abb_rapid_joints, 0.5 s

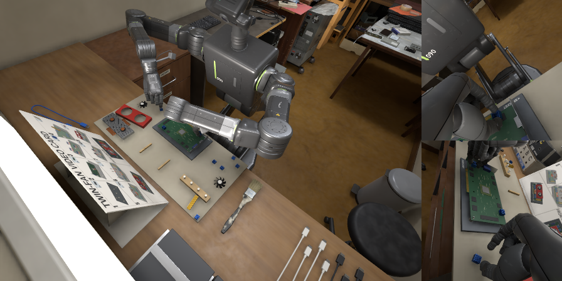R joints 110 72 -86 136 94 -58 7, 386 -166 856, 1 1 -100, 51 86 1, 9, tips 15 30 124, 15 64 125, 7 44 75, -10 40 66, -21 39 59. L joints 116 25 -97 100 136 -97 -106, 378 76 855, 0 0 -100, 100 1 0, 1, tips 15 -35 124, 17 -57 126, 7 -45 63, -10 -43 56, -22 -41 51. Torso joints 140. Base. Camera 786 416 1531, -48 -33 -81, -66 75 9
T_ROB_R: MoveAbsJ [109.5,71.7,-85.9,136.2,94.2,-58.2,6.8], vmax, fine, tool0;
T_ROB_R: g_MoveTo 9.5;
T_ROB_R: Set_thumb [15.1,29.6,123.9];
T_ROB_R: Set_index [15.4,64.5,125.1];
T_ROB_R: Set_middle [6.6,43.7,74.5];
T_ROB_R: Set_ring [-10.0,40.1,66.1];
T_ROB_R: Set_little [-21.4,39.0,59.3];
T_ROB_L: MoveAbsJ [115.6,25.5,-97.3,99.6,136.1,-96.8,-105.7], vmax, fine, tool0;
T_ROB_L: g_MoveTo 1.4;
T_ROB_L: Set_thumb [15.3,-34.7,124.3];
T_ROB_L: Set_index [16.6,-57.1,125.6];
T_ROB_L: Set_middle [6.5,-44.9,62.6];
T_ROB_L: Set_ring [-10.1,-43.0,55.9];
T_ROB_L: Set_little [-21.6,-41.3,51.1];
Set_torso [140.4];
Set_base [0.0,0.0,0.0];

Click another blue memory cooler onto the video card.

T_ROB_R: g_MoveTo 9.1;
T_ROB_R: Set_thumb [15.2,30.1,124.3];
T_ROB_R: Set_index [14.9,63.6,125.2];
T_ROB_R: Set_middle [6.6,43.8,74.7];
T_ROB_R: Set_ring [-10.0,39.9,66.3];
T_ROB_R: Set_little [-20.9,38.8,59.3];
T_ROB_L: MoveAbsJ [114.7,26.5,-97.6,100.2,135.5,-94.8,-103.5], vmax, fine, tool0;
T_ROB_L: g_MoveTo 0.2;
T_ROB_L: Set_thumb [17.1,-50.7,119.0];
T_ROB_L: Set_index [18.9,-41.2,119.5];
T_ROB_L: Set_middle [6.5,-45.1,63.2];
T_ROB_L: Set_ring [-10.2,-43.3,55.7];
T_ROB_L: Set_little [-21.2,-41.3,51.2];
Set_base [0.0,-0.1,0.0];
